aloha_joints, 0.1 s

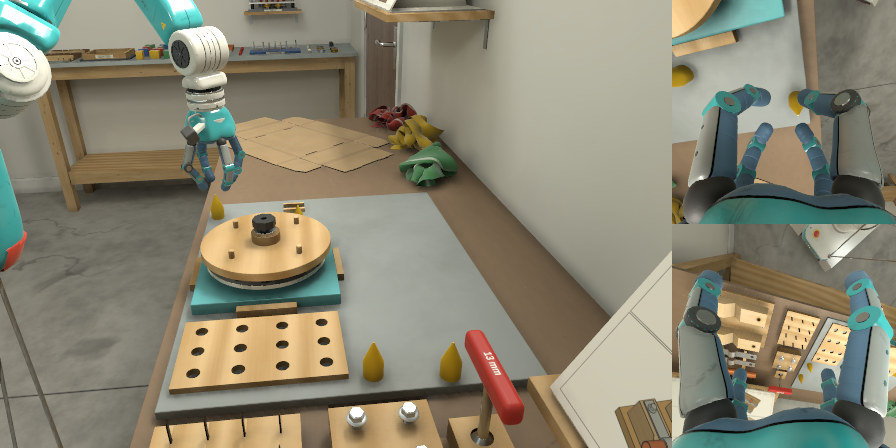R joints 116 50 -77 96 121 -97 -17, 404 -110 321, 0 0 -100, 0 100 0, 126, tips 0 -73 123, 72 0 123, 0 72 123, -72 0 123. L joints 27 137 -58 138 -71 44 -103, 204 493 98, 1 1 -100, -46 -89 -1, 38, tips 0 26 123, 26 0 123, 0 -26 123, -26 0 123. Torso joints 444. Base. Camera 732 -188 425, -37 82 -45, 92 40 -2
[0.471, 2.399, -1.021, 2.417, -1.240, 0.775, -1.801, 0.30, 0.000, 0.026, 0.123, 0.026, 0.000, 0.123, 0.000, -0.026, 0.123, -0.026, 0.000, 0.123, 2.023, 0.870, -1.339, 1.671, 2.107, -1.686, -0.304, 1.00, 0.000, -0.073, 0.123, 0.072, 0.000, 0.123, 0.000, 0.072, 0.123, -0.072, 0.000, 0.123, 0.444, 0.000, 0.000, 0.000]

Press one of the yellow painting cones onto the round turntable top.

[0.453, 2.439, -1.113, 2.417, -1.237, 0.700, -1.769, 0.30, 0.000, 0.025, 0.123, 0.026, 0.000, 0.124, 0.000, -0.025, 0.123, -0.026, 0.000, 0.123, 2.023, 0.870, -1.339, 1.671, 2.107, -1.686, -0.304, 1.00, 0.000, -0.073, 0.123, 0.072, 0.000, 0.123, 0.000, 0.072, 0.123, -0.072, 0.000, 0.123, 0.444, 0.000, 0.000, 0.000]
